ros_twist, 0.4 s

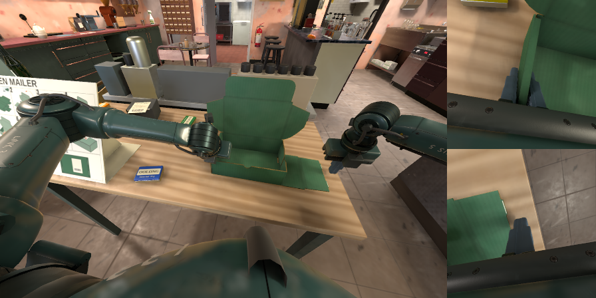R 486 -275 29, 15 -10 -98, -4 -100 9, 0. L 487 114 25, 59 -1 -81, -1 -100 0, 14. Base. Head 11 43. Camera 110 16 410, 72 15 -68, 20 -98 0

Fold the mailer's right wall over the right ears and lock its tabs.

right_twist: {linear: {x: 0.000, y: 0.002, z: -0.040}, angular: {x: 0.01, y: 0.01, z: 0.01}}
right_gripper: {position: 0.000}
left_twist: {linear: {x: 0.000, y: 0.000, z: 0.000}, angular: {x: 0.00, y: 0.00, z: 0.00}}
left_gripper: {position: 0.014}
cmd_vel: {linear: {x: 0.000, y: 0.000}, angular: {z: 0.000}}
head: {pan: 0.00, tilt: 0.00}
